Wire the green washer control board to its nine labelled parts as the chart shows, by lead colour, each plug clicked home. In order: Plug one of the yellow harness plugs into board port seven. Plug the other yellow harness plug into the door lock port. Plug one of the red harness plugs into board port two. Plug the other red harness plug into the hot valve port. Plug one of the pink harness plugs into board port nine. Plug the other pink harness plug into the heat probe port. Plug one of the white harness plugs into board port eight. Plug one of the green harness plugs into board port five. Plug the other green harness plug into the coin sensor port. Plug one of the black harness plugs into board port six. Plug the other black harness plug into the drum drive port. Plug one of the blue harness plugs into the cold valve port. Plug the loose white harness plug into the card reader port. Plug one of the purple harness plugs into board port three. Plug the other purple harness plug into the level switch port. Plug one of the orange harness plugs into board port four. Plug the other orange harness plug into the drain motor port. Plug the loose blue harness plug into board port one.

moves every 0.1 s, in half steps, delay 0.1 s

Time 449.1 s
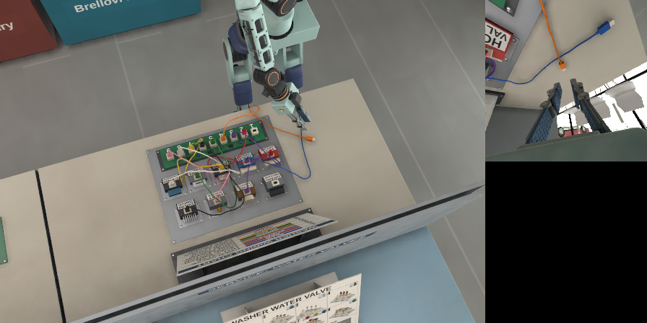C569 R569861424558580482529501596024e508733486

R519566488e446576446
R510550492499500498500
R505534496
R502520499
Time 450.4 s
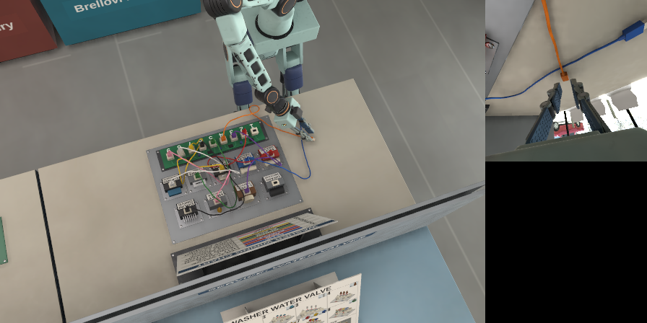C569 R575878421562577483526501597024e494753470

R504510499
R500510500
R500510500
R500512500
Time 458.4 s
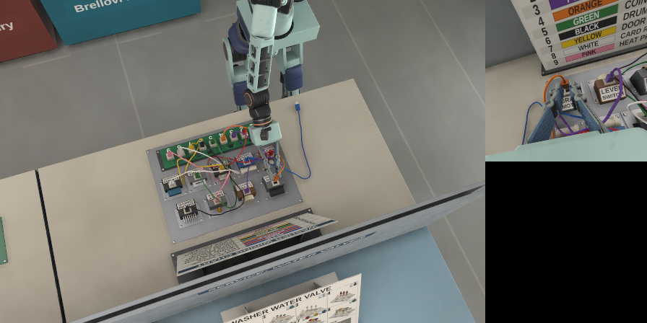C569 R539861375524563427405500468015e526739467

R506510498
R502510499498500501500
R499510503
R501510502
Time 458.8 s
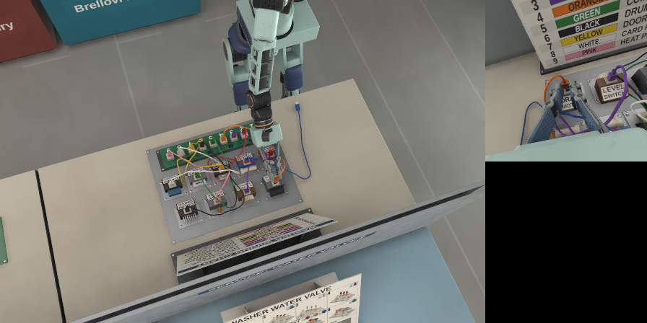C569 R539864375524563426405499469015e527740465

R503510501
R502508499
R498504501
hold
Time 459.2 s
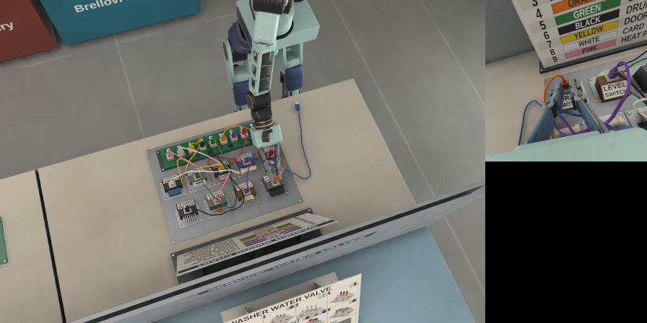C569 R540865375524563426405499469015e528741464

R497502499
R500502496
R501504497
R504504499
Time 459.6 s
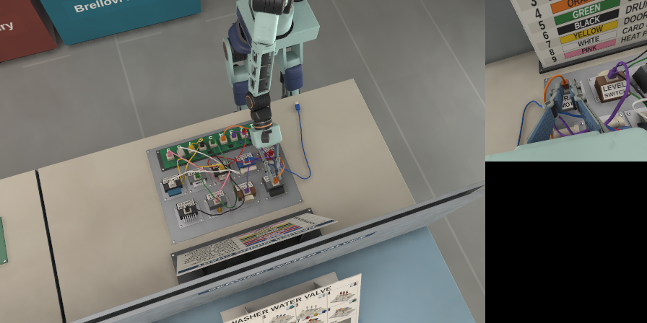C569 R539866375524563426405499469015e527742463

hold
R504506499
R502506499
R500508500
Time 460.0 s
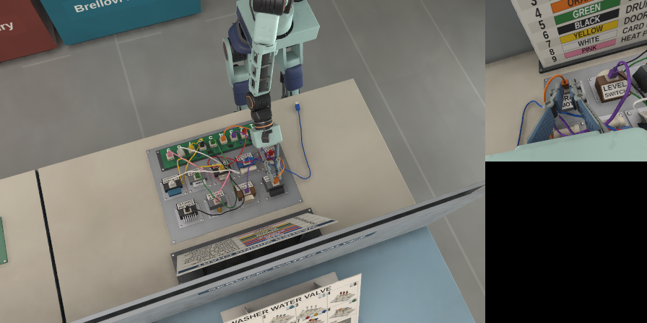C569 R540866375523563426405499469015e528742463

R500512500e490508496
R500514500
R500514500
R500516500
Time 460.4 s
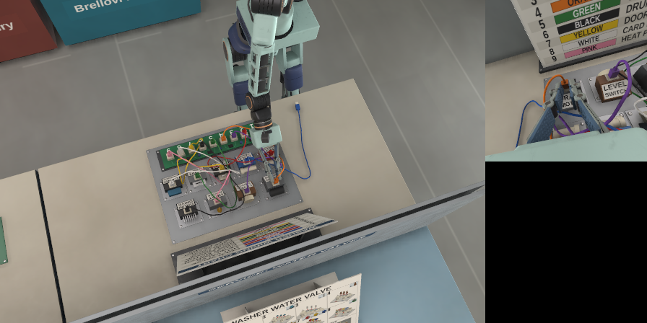C569 R539867375524562425405499469015e526743463

R500518500
R500520500
R502522499
R502522499
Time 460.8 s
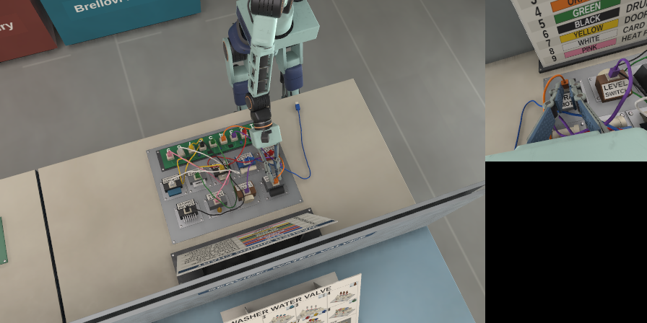C569 R540868375524562425405499469015e526743462

R500520500
R500524500
R500528500
R500532500
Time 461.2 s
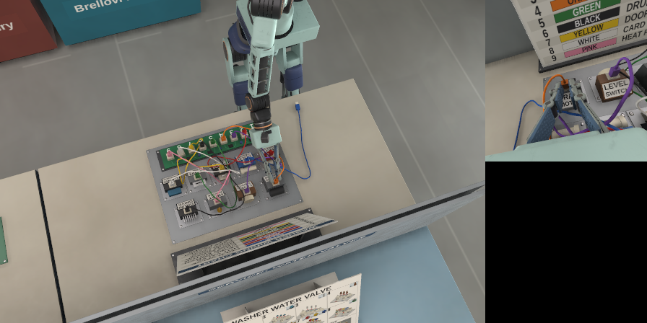C569 R539868375524561425405499469015e526744461

R501504497504500500500
hold
hold
hold
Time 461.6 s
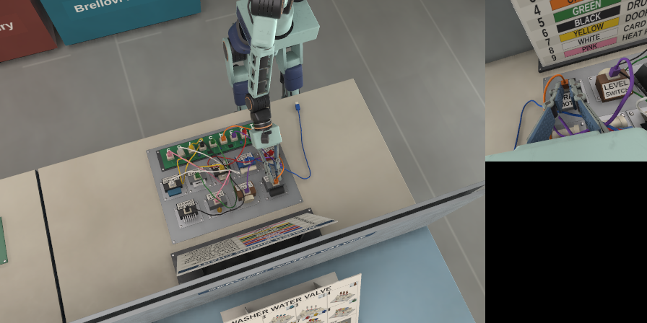C569 R540868375524562426405499469015e526744462

hold
hold
R500500500
hold
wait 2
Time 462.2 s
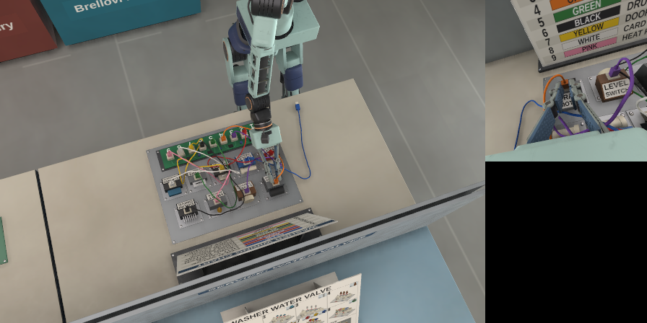C569 R540868375524562426405499469015e526744462

R500500500500500500510
R500500500500500500509
hold
hold
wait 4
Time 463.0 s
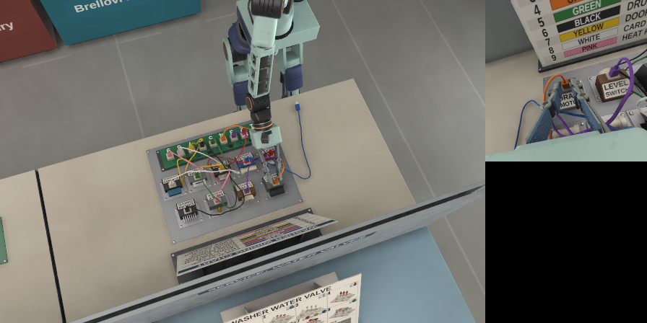C569 R540868375524563426405499469024e526744462

R499498503
R495486519503500501500
R488468541
R483442561
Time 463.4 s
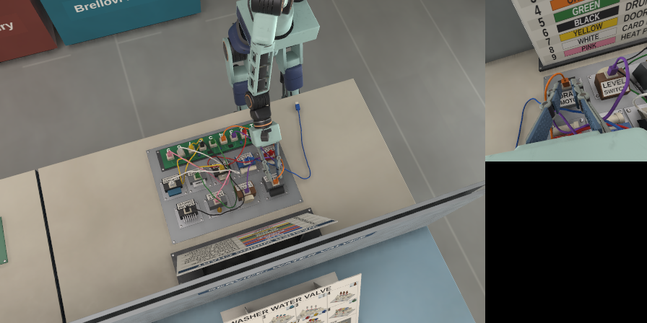C569 R539866378524563426405499469024e526742463

R480426568500496500500
R487426563504484500500
R491438553507472501500
R494458539508462503500
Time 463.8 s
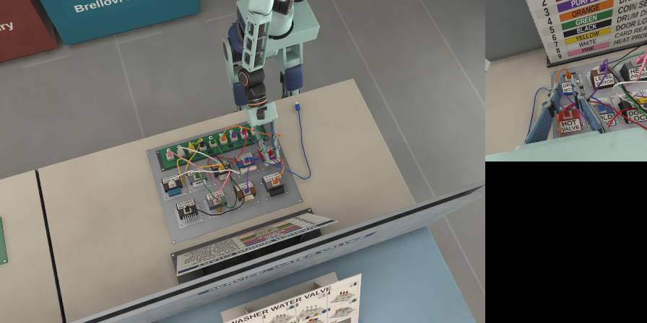C569 R535851392528565429407499462024e525730481

R497470529510454504500
R498478529511446506500
R500478532513438510500
R502480538514426514500
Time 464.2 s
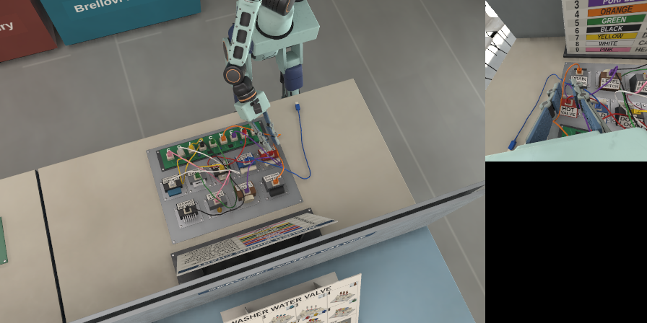C569 R535844399547571447427498432024e522727488

R504480543514414518500
R506482547513408521500
R508482548509404522500
R513484549503402525500
